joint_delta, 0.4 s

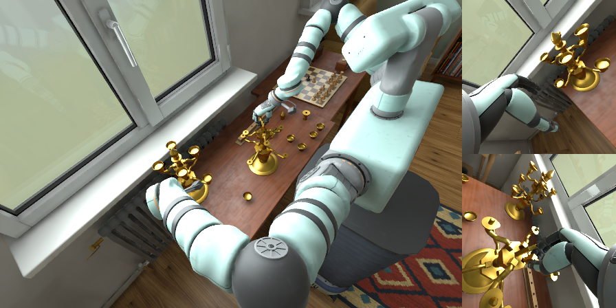R joints 118 47 -107 128 -142 54 -112, 418 -4 255, 5 -6 -100, 75 66 0, 7, tips 12 27 105, 19 46 105, 6 46 105. L joints 33 129 -45 118 119 -31 21, 414 475 314, 0 -1 -100, -100 0 0, 70, tips 12 2 105, 20 -80 105, 5 -80 105. Torso joints 259. Base. Camera 37 536 909, 46 -41 -79, -76 -64 -11

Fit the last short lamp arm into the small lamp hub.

R501472492500462548532493t503521492i499491496m499488494 L500500500500500500500501t500501500i500500500m500500500 B500500500
